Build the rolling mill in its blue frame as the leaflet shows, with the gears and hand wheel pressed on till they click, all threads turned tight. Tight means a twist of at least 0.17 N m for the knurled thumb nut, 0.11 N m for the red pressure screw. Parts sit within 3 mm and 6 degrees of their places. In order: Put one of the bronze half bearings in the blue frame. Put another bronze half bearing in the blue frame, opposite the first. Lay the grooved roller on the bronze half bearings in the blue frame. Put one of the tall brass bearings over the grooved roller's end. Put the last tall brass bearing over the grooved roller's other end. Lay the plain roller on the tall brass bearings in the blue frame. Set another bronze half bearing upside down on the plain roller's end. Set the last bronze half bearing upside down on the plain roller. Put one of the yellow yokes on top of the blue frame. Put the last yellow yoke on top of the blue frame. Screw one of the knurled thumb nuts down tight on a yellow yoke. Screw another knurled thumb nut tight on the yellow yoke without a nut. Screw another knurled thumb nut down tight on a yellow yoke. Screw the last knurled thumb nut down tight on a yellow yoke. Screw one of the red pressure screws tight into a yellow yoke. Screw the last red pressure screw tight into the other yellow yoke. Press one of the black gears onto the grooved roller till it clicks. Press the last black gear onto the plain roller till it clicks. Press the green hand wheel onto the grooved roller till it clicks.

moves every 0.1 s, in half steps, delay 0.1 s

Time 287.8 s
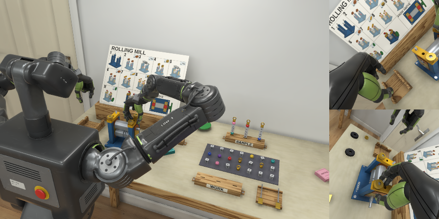C530 R471664511499600500418499557029t516526624i525571626m506569625r490540566l479539559e534602437 L417650532500600500443500418023t515480624i515427626m506457574r490460566l479461560e331630512

R434496470m500499500e477468508
R462492430i500499500m500501500e503472470
R512494424t508504500e529498446
R547498460t516508501i500501500m500501500e535520454
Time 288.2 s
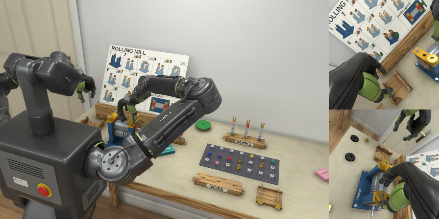C530 R463664506499600500418500557032t507520624i524567625m506567625r490540566l479539559e530598439 L418650533500600500443499418023t515480624i515427626m506457574r490460566l479461560e331630512

R567500526t505504500e521532492
R543504565t500501500e497524532
R495504572m498488498e473504557
R453502530t499499500i498492499e466484544
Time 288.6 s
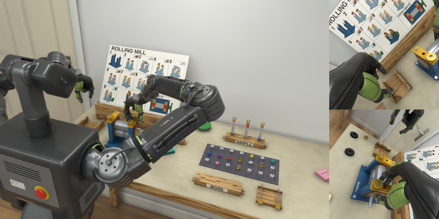C530 R471664512499600500418499557029t516527624i524571626m506569625r490540566l479539559e534602437 L417650533500600500443500418023t515480624i515427626m506457574r490460566l479461560e331630512

R434496470i500498500m500499500e477468508
R460494446m500501500e498476480
R510494466t508504500e516502475
R531496486t517508501e520516483
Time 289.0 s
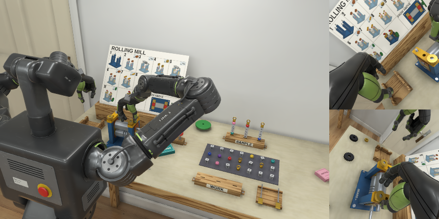C530 R463664509499600500418499557034t504518624i524568626m506567625r490540566l479539559e530598440 L418650533500600500443500418023t515480624i515427626m506457574r490460566l479461560e331630512

R523498501t511509499
Rt502502500
Rt498500500
Rt497498500
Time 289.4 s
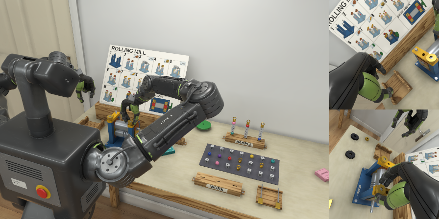C530 R467664509499600500418499558026t518527624i524568626m506568625r490540566l479539559e532600438 L417650533500600500443500418023t515480624i515427626m506457574r490460566l479461560e331630512

Rt498499500
Rt499505500i500494500m500495500
R502496492
R503498490t500505500i500494500m500495500
